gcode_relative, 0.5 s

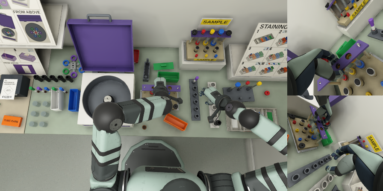R 443 -200 177, 1 1 -100, 90 44 1, 32, tips 13 17 104, 20 61 105, 5 61 105, -8 34 55. L 502 3 131, 2 -3 -100, -100 -4 -2, 27, tips 13 -18 104, 20 -57 105, 6 -58 105, -8 -36 46. Base. Camera 228 81 1036, 25 1 -97, 4 -100 0

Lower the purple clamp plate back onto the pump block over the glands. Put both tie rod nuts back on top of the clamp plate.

T2 G91 G1 X0.1 Y0.4 Z6.6 A0.1 B0.0 C-0.8 S12.4
